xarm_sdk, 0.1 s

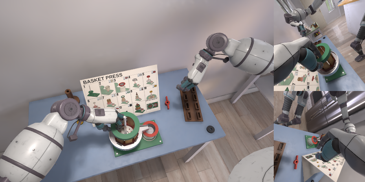R 610 -255 265, 29 27 -92, -60 80 4, 17, tips 21 39 154, 30 77 154, 6 77 155. L 581 153 225, -7 -16 -98, 19 97 -17, 20, tips 21 -39 153, 30 -76 154, 6 -81 154. Base. Camera 248 231 1018, 48 -28 -83, -48 -88 3
right.set_servo_cartesian([610.4, -255.3, 265.2, 177.3, 23.3, -144.2])
right.set_gripper_position(122)
right.move_thumb(21.1, 39.3, 153.5)
right.move_index(29.9, 76.8, 154.1)
right.move_middle(5.9, 76.9, 154.8)
left.set_servo_cartesian([580.9, 153.0, 225.2, -170.0, -2.2, 168.5])
left.set_gripper_position(140)
left.move_thumb(21.2, -39.0, 152.6)
left.move_index(29.7, -76.4, 154.5)
left.move_middle(6.1, -81.5, 154.1)
base.move(0.0, 0.0, 0.0)

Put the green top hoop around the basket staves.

right.set_servo_cartesian([610.5, -255.3, 265.1, 177.3, 23.3, -144.2])
right.move_thumb(21.2, 38.9, 153.5)
right.move_index(29.8, 77.2, 154.2)
right.move_middle(5.9, 77.2, 154.8)
left.set_servo_cartesian([580.9, 153.0, 225.0, -169.9, -2.2, 168.5])
left.set_gripper_position(155)
left.move_thumb(21.2, -37.9, 152.7)
left.move_index(29.8, -77.9, 154.6)
left.move_middle(6.1, -82.9, 154.3)
base.move(-0.1, 0.0, 0.0)
